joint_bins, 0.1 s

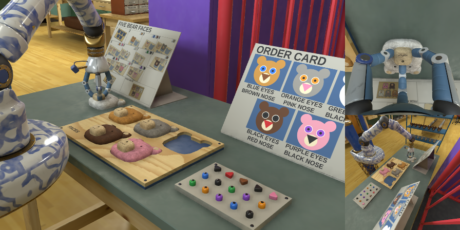R joints -26 51 13 78 -13 53 -17, 527 309 43, 0 0 -100, 52 85 0, 37, tips 0 -28 146, 25 15 146, -19 11 146. Torso joints 580. Base. Camera -158 -793 488, 64 66 -38, 72 -69 0

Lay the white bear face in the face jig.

128 128 128 128 128 128 128 38 128 128 128 128 128 128 128 128 128 128 128 128 128
